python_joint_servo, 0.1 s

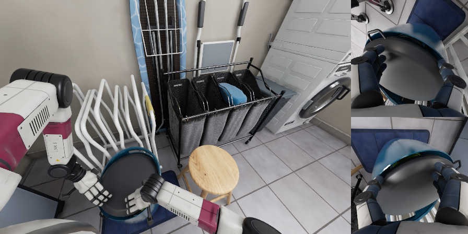R joints 78 -10 86 76 -132 -64 -51, 404 246 452, -12 35 -93, -74 59 32, 109, tips 0 -69 143, 23 61 147, 0 57 147, -23 64 147. L joints 132 43 -23 106 86 -36 115, 351 453 452, 3 -35 -94, 32 89 -32, 117, tips 0 74 141, 23 -60 147, 0 -61 146, -23 -62 147. Torso joints 8. Camera 342 36 1129, 67 32 -67, 43 -90 0
right.servo_j([1.363, -0.180, 1.493, 1.326, -2.307, -1.109, -0.882])
right.gripper.move(0.109)
right.move_thumb(0.000, -0.069, 0.143)
right.move_index(0.023, 0.061, 0.147)
right.move_middle(0.000, 0.057, 0.147)
right.move_ring(-0.023, 0.064, 0.147)
left.servo_j([2.298, 0.751, -0.397, 1.842, 1.503, -0.626, 2.004])
left.gripper.move(0.117)
left.move_thumb(0.000, 0.074, 0.141)
left.move_index(0.023, -0.060, 0.147)
left.move_middle(0.000, -0.061, 0.146)
left.move_ring(-0.023, -0.062, 0.147)
torso.move(0.008)

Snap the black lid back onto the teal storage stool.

right.servo_j([1.367, -0.171, 1.496, 1.326, -2.288, -1.092, -0.911])
right.gripper.move(0.091)
right.move_thumb(0.001, -0.057, 0.146)
right.move_index(0.023, 0.060, 0.147)
right.move_ring(-0.023, 0.064, 0.146)
left.servo_j([2.288, 0.747, -0.399, 1.820, 1.467, -0.647, 2.031])
left.gripper.move(0.099)
left.move_thumb(0.000, 0.062, 0.145)
left.move_index(0.023, -0.060, 0.146)
left.move_middle(0.000, -0.060, 0.147)
